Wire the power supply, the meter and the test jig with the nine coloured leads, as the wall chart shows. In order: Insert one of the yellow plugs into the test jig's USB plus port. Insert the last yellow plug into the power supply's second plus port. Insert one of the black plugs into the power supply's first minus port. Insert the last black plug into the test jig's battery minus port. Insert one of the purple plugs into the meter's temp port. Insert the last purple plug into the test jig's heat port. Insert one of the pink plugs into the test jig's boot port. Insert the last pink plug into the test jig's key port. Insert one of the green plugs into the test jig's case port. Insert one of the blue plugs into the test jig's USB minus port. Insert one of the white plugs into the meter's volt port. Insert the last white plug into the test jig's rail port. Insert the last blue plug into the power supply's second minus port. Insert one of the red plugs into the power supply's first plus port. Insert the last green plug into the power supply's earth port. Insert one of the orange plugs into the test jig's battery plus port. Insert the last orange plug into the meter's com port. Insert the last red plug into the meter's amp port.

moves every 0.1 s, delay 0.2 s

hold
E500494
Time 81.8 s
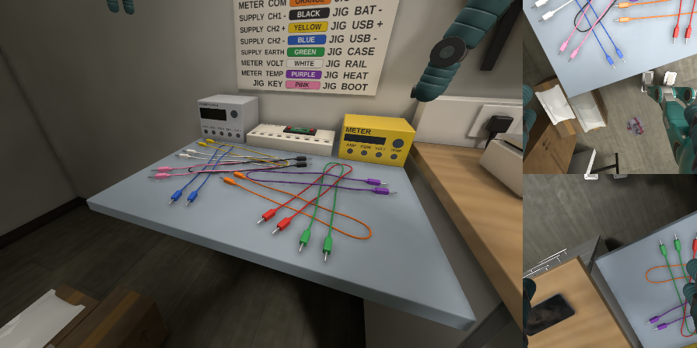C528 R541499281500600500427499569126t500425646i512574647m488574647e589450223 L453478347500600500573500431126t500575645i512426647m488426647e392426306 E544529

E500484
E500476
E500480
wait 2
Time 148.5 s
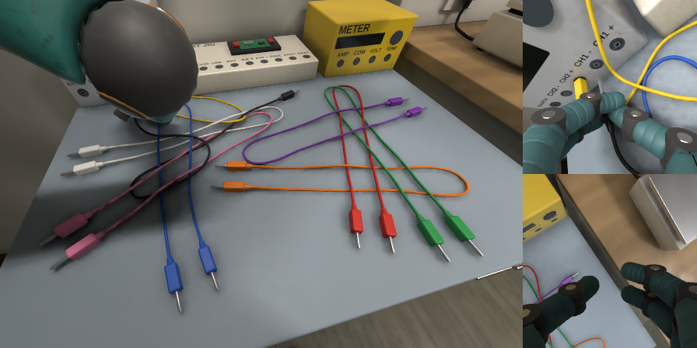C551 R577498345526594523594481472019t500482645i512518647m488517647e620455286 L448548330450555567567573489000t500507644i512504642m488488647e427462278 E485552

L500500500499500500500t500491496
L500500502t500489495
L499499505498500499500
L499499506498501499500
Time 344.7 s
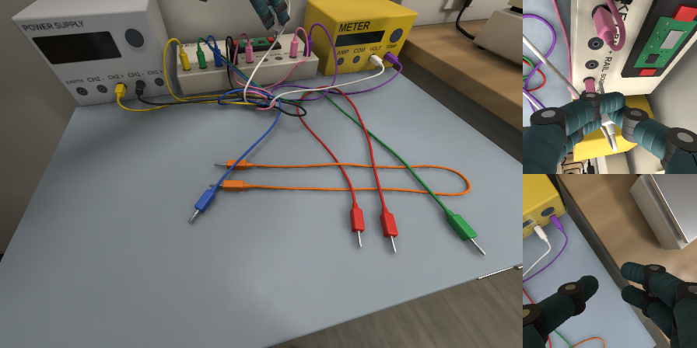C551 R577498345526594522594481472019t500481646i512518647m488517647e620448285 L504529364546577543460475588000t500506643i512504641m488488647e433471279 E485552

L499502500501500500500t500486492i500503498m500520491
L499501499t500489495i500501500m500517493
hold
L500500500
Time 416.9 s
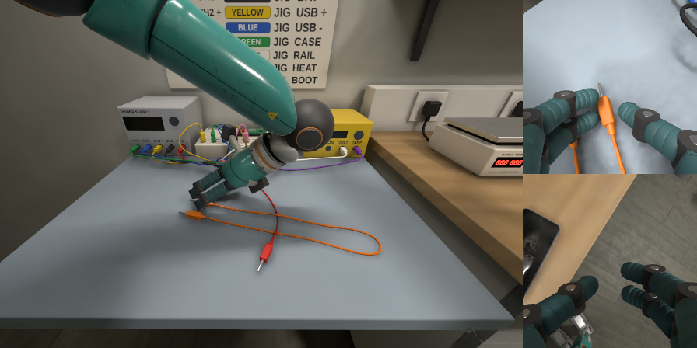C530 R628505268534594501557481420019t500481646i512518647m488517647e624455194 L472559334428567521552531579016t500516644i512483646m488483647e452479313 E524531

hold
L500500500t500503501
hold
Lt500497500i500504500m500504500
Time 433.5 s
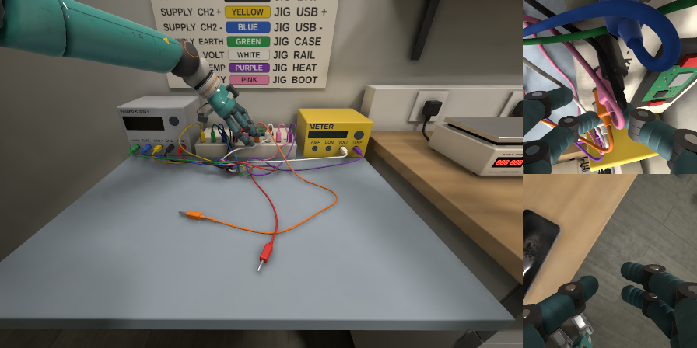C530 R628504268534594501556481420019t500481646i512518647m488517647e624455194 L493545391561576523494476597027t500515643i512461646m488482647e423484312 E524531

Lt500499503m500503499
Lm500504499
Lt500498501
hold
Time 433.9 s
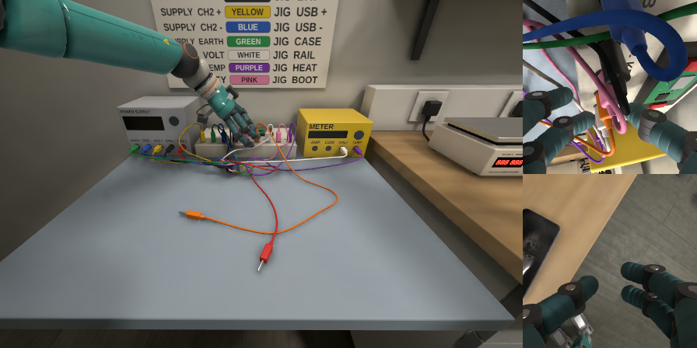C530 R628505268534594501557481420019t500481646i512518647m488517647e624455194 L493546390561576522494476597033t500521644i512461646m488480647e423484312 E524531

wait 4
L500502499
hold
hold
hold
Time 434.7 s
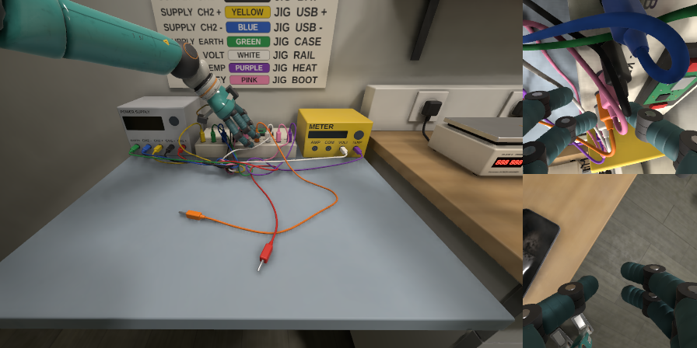C530 R628505268534594501557481420019t500481646i512518647m488517647e624455194 L493546390561576522494476597031t500519645i512461646m488482647e423485312 E524531

L500495500
L500489500
L500486500
L500486500
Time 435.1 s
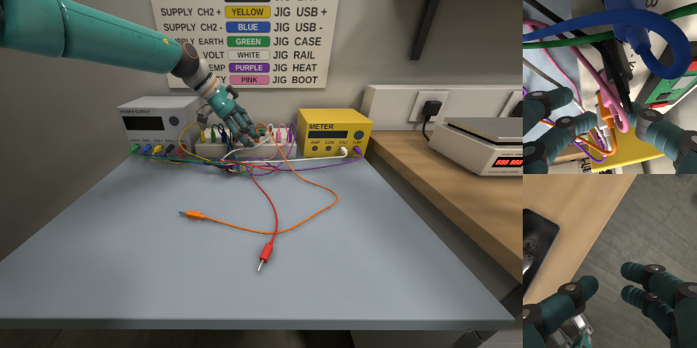C530 R628505268534594501557481420019t500481646i512518647m488517647e624455194 L493545390561576522494476597031t500519645i512461646m488482647e423484312 E524531

L500487500
L500488500
L500492500
hold
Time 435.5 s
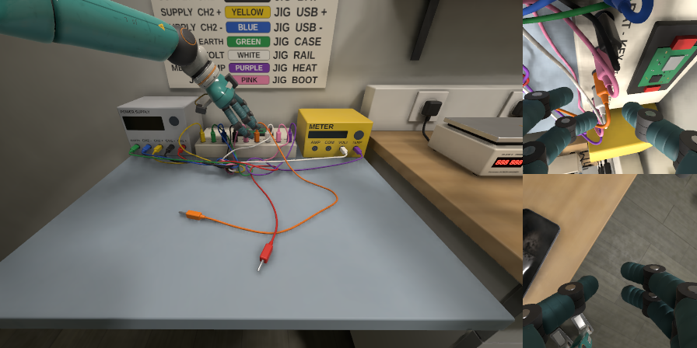C530 R628505268534594501557481420019t500481646i512518647m488517647e624455194 L493539390561576522494476597031t500519645i512461646m488482647e421481313 E524531

hold
hold
L500490499501501502500t500499500i500508500m500501500
L499482495502502506500i500512500
L497484484503504517500i500512500
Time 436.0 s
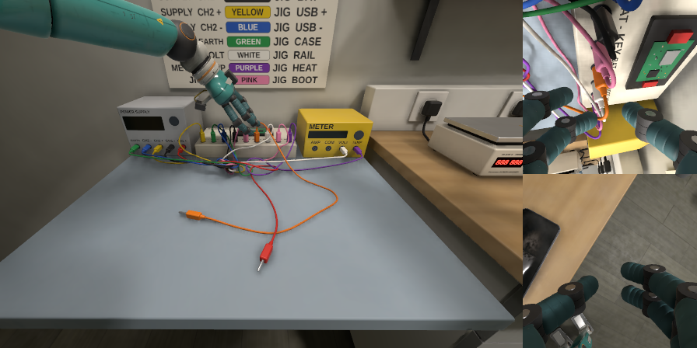C530 R628505268534594501557481420019t500481646i512518647m488517647e624455194 L493538390561576522494476597031t500519645i512461646m488482647e420480313 E524531

L494495471504507527500i500512500
L490502462504508531500i500511500
L487507456503508532500t500498500i500501500m500502500
L486509453501509531500t500489496i500505498m500509497
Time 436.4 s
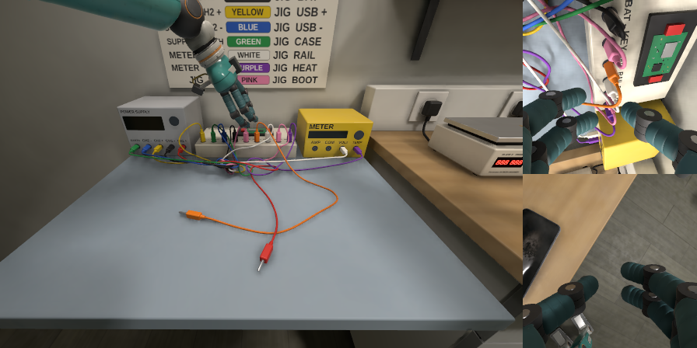C530 R628505268534594501557481420019t500481646i512518647m488517647e624455194 L491533383544587523506472596023t500518645i512473646m488483646e418469313 E524531

L486509452500509530500t500501500i500502500m500501500
L486510450499509530500t500495498i500507499m500504499
L487511449498509530500t500506502i500503501m500495501
L487511450496509530500i500502501m500496501
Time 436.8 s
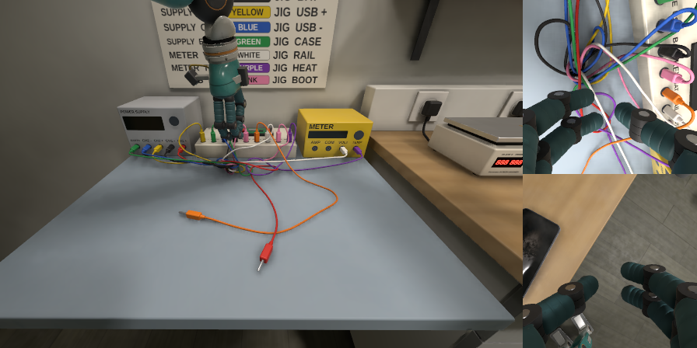C530 R628505268534594501556480420019t500481646i512518647m488517647e624455194 L484537364504597523530477592012t500513643i512479645m488487645e419458314 E524531

L487511450495508531500e537499503
L487512452494508532500
L489512454493508532500
L492515463492507530500
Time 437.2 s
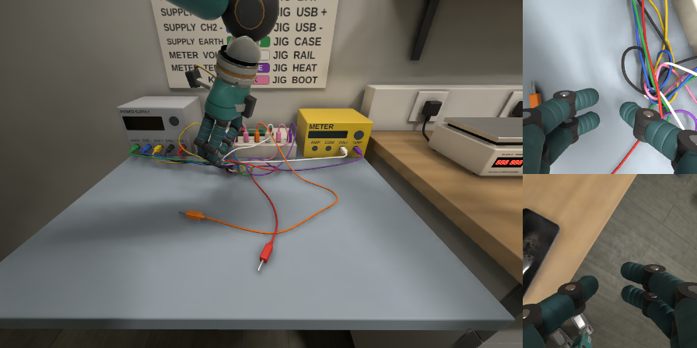C530 R628505268534594501556480420019t500481646i512518647m488517647e624455194 L476541343466591522548497588018t500518645i512482647m488483646e430456315 E524531

L494518474492505525500
L497521486495503516500
L499520494498501507500
L500512498
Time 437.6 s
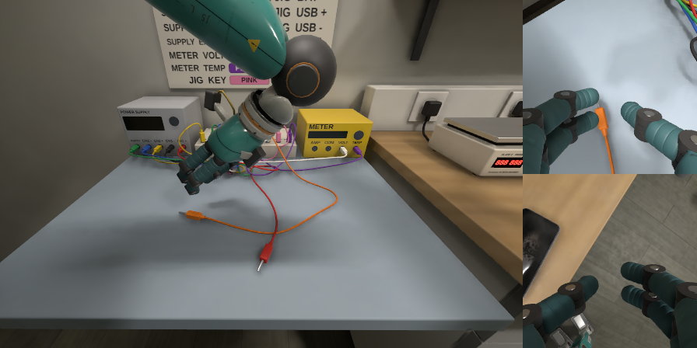C530 R628505268534594501557480420019t500481646i512518647m488517647e624455194 L471547328432571520552526581018t500518645i512483647m488483646e448464315 E524531

L499505499
hold
hold
hold
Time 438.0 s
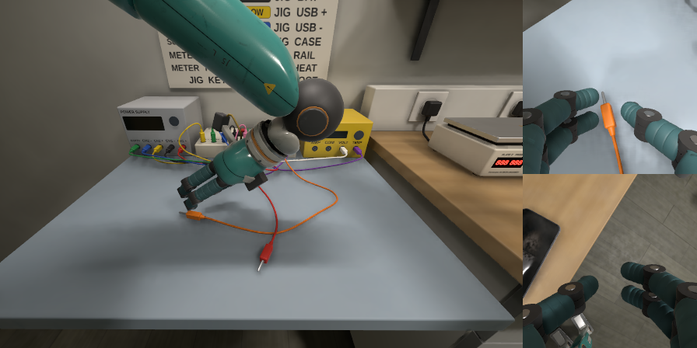C530 R628505268534594501557481420019t500481646i512518647m488517647e624455194 L471552326428567520551531580018t500518645i512483647m488483646e452469314 E524531

hold
L501499500
hold
L500499501
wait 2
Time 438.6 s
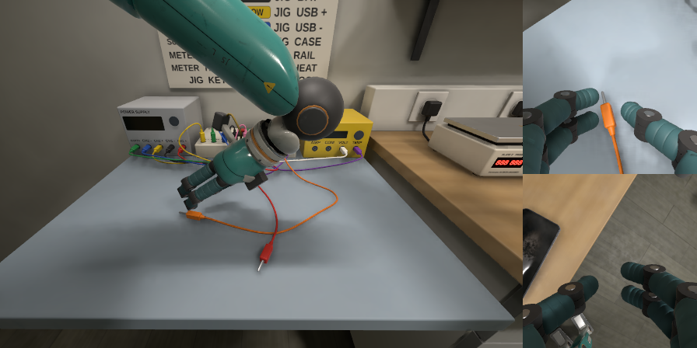C530 R628505268534594501557481420019t500481646i512518647m488517647e624455194 L471552326428567520551531580018t500518645i512483647m488483646e452469314 E524531

hold
L500501499
L499503498
L498505498499501500500
L498505498
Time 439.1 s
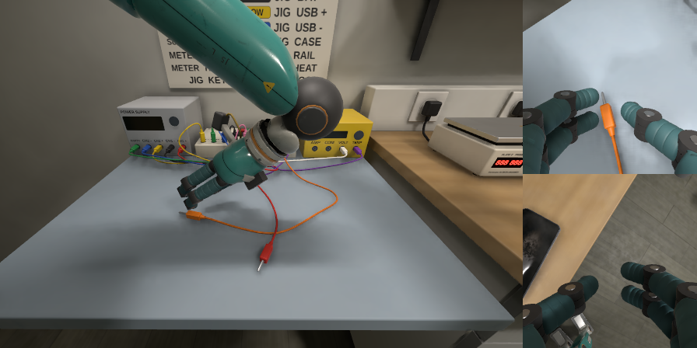C530 R628505268534594501557481420019t500481646i512518647m488517647e624455194 L471552326428567520551531581018t500518645i512483647m488483646e452468314 E524531

L498505498
L498505497500501500500
L498505497
L499505498
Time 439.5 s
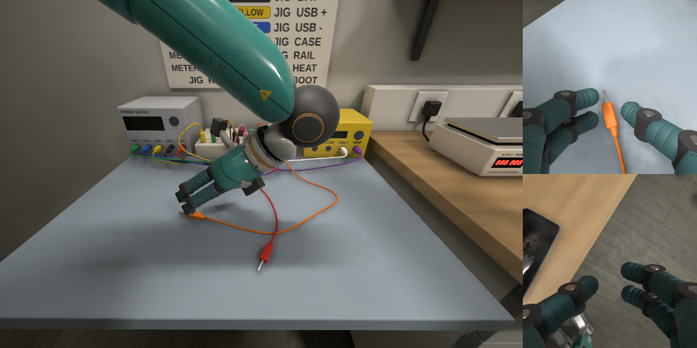C530 R628505268534594501557481420019t500481646i512518647m488517647e624455194 L470554325429567520552531580018t500518645i512483647m488483646e452470314 E524531

L499506499
L500506500
L500505500
L500505500
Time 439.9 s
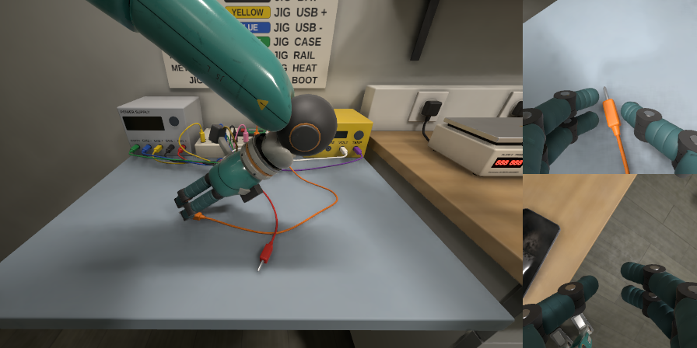C530 R628505268534594501557481420019t500481646i512518647m488517647e624455194 L469556324429567520552531579018t500518645i512483647m488483646e452471314 E524531

L499505500
L500506500
L500506500
L500500500t500501501
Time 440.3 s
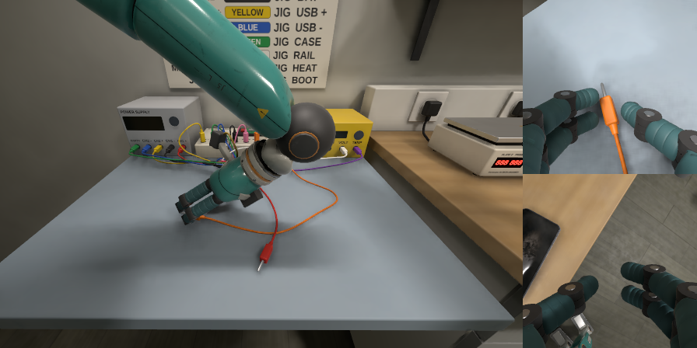C530 R628505268534594501557481420019t500481646i512518647m488517647e624455194 L469559324429567520552531579018t500518645i512483647m488483646e452473313 E524531

L500498499
Lt500502501
Lt500502501
hold
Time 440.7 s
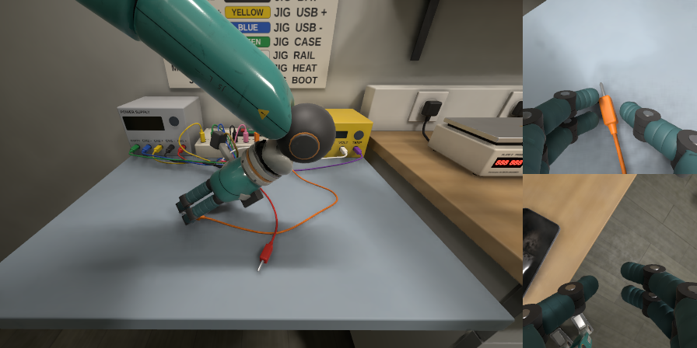C530 R628505268534594501557480420019t500481646i512518647m488517647e624455194 L469558324429567520552531579018t500518645i512483647m488483646e452473313 E524531

Lt500501500
Lt500499500i500501500m500501500
L499499500t500494500i500505500m500505500
L499500500
L500501500t500494500i500505500m500505500
L500503500t500494500i500505500m500505500
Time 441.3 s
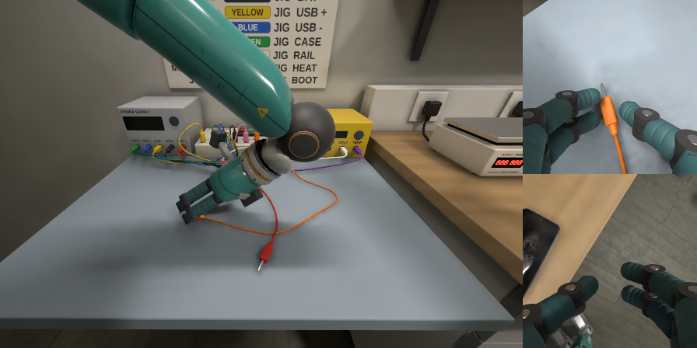C530 R628505268534594501557481420019t500481646i512518647m488517647e624455194 L469558325429567520552531579013t500516646i512485647m488485647e452473313 E524531

R500500500 Lt500494500i500505500m500505500
Lt500500499i500505500m500500499
L500501500t500501499i500506500m500500499
Lt500491496i500505498m500508497
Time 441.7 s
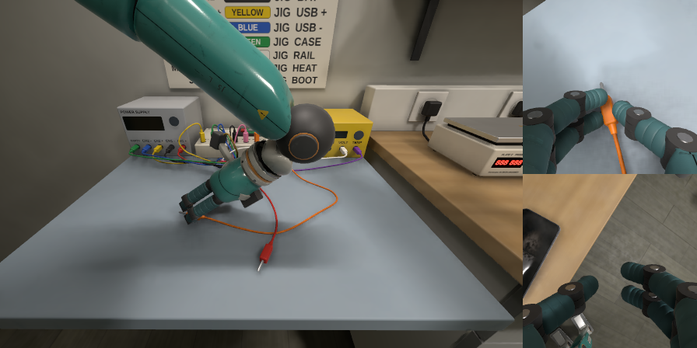C530 R628505268534594501557481420019t500481646i512518647m488517647e624455194 L469559325429567520552531579004t500511646i512491647m488488648e452473313 E524531

Lt500478490i500513493m500517494
L500499500t500468481i500520487m500526487
L500497500t500470480i500519488m500530484
L500494500t500473481i500516490m500532482
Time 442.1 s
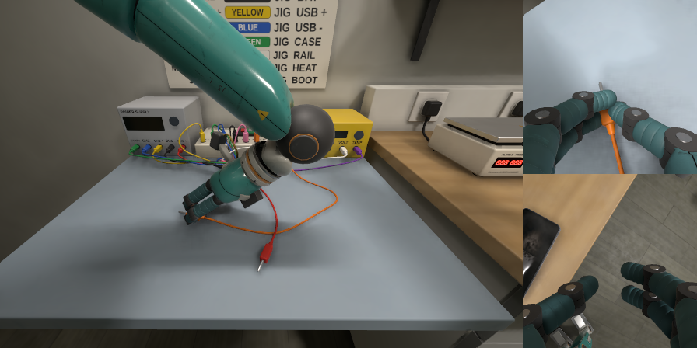C530 R628505268534594501557481420019t500481646i512518647m488517647e624455194 L469559325429567520552531579000t500506644i512499644m488486648e452473313 E524531

L500491500t500474482m500533482
L500488500t500474483
L500486500
L501486500
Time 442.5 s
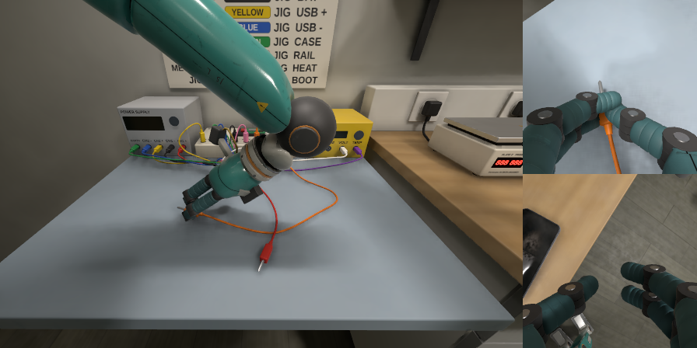C530 R628505268534594501557481420019t500481646i512518647m488517647e624455194 L469556325429567520552531579000t500504643i512501642m488486648e452472314 E524531

L501487500
L500490500e502489500
L500494500e503491500
Le502496500
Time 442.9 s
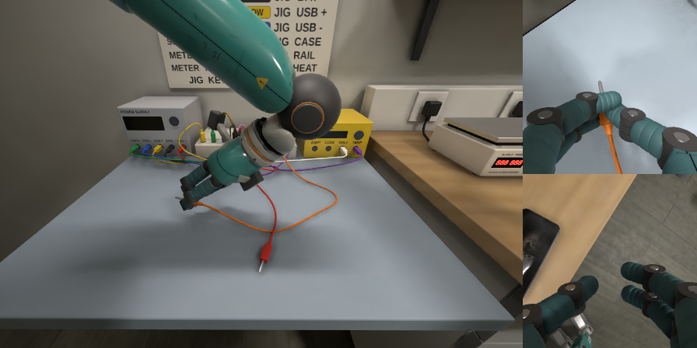C530 R628505268534594501557481420019t500481646i512518647m488517647e624455194 L469550324429567520552531579000t500504643i512501642m488486648e450468314 E524531

Lt500475484m500534481
hold
hold
hold
hold
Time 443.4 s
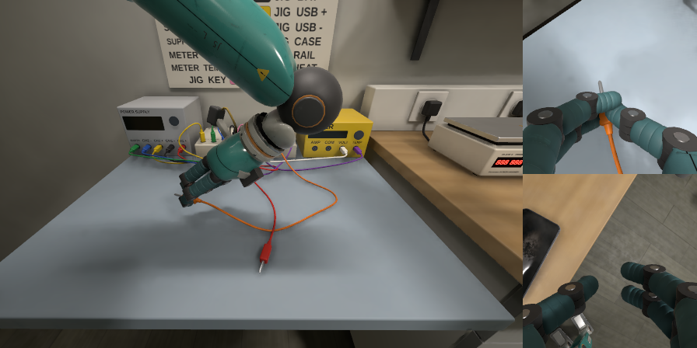C530 R628505268534594501557481420019t500481646i512518647m488517647e624455194 L469549325429567520552531579000t500505644i512501642m488486648e451465314 E524531

L499501500
hold
L500501500
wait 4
L503491502500504497500t500476485m500535480
L509483506499508494500
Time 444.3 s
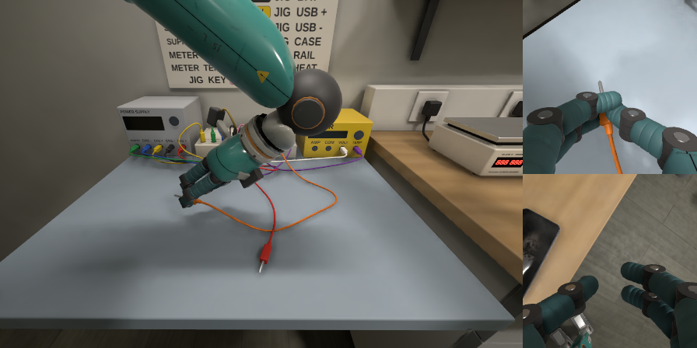C530 R628505268534594501557481420019t500481646i512518647m488517647e624455194 L469550324429567520552531579000t500505644i512501642m488486648e451465314 E524531

L523480513499514490500
L537482521499519487500
L547487526500522486500
L551492529502522486500
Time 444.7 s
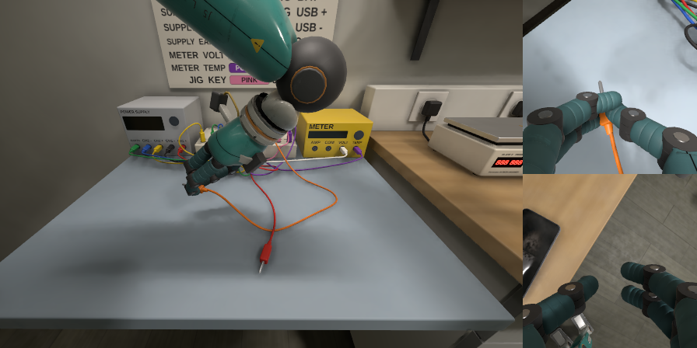C530 R628505268534594501557481420019t500481646i512518647m488517647e624455194 L474544327437573527563527572000t500505644i512502642m488486648e449459314 E524531

L553496530503522488500
L553498531504521489500
L554500531506521490500
L553501531508521491500
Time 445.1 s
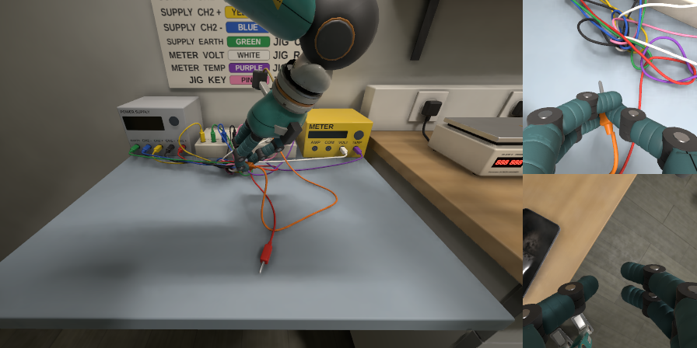C530 R628505268534594501557480420019t500481646i512518647m488517647e624455194 L496540340464582544587512548000t500505644i512502642m488486648e452456314 E524531

L553502531509521491500
L553503531510521492500t500476486m500535479
L552506531512521492500e520515493
L549511530515522492500
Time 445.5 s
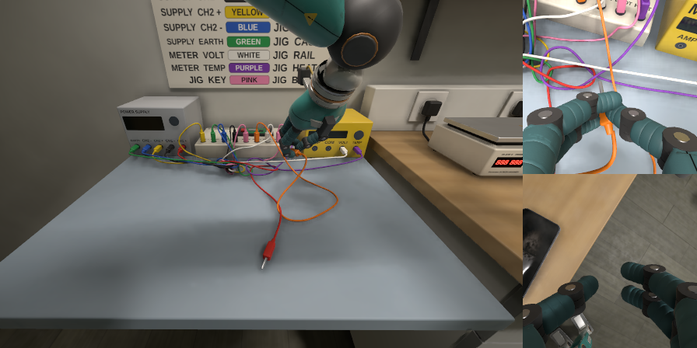C530 R628505268534594501557480420019t500481646i512518647m488517647e624455194 L520540353491580559598497519000t500505644i512502642m488486648e459459312 E524531

L539519526516520494500
L528526521514516495500
L515527514509510497500
L504524508504505498500
